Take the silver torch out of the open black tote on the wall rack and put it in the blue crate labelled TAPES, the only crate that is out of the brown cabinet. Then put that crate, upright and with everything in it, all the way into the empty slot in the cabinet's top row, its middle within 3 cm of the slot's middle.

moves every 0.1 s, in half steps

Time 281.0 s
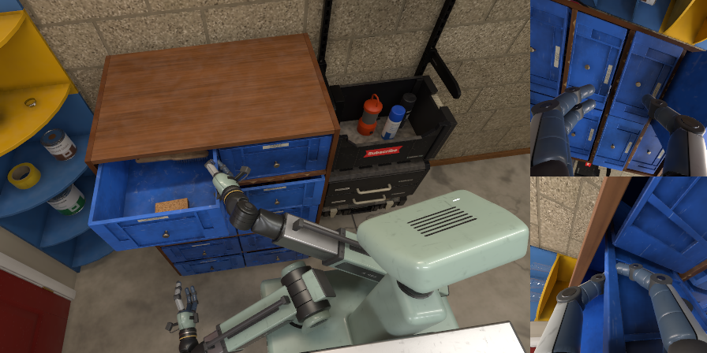C557 R457710398458528586554584499015t500488645i512503644m488536646e505703342 L417812332478504598475403498065t500541645i512459646m488460646e451797281

R503502510501500512500
R504502506499500510500
R504502504499502508500
R504502502497502508500
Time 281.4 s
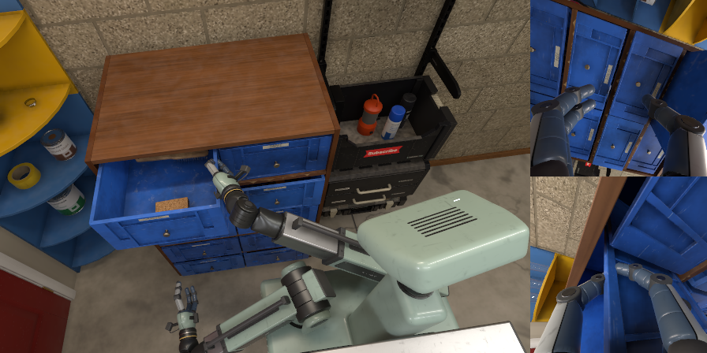C557 R457712400459530586556583498014t500488645i512502644m488534647e505703343 L417812332478504598475403498065t500541645i512459646m488460646e451797281

R504502502
hold
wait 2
R502502502496502494500t500511495i500487492m500489499 Lt500497500i500502500m500502500
Rt500501500i500501500m500501500 Lt500489499i500508500m500508500
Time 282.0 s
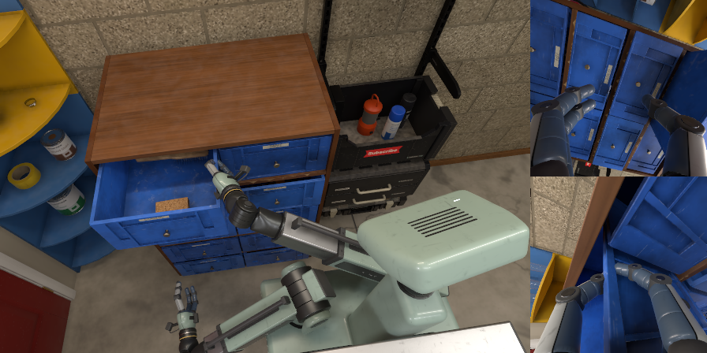C557 R457712400459531586557582497014t500487645i512502643m488533647e504703343 L417812332478504598475403498064t500541645i512459646m488460646e451797281

Rt500498500i500503500m500503500 Lt500495500i500504500m500504500
Rt500496500i500504500m500506500 Lt500487498i500511499m500511499
R504500504498502502500t500486500i500518502m500512500 Lt500504501i500499501m500499501
R502500504t500473500i500533503m500522500 Lm500497501
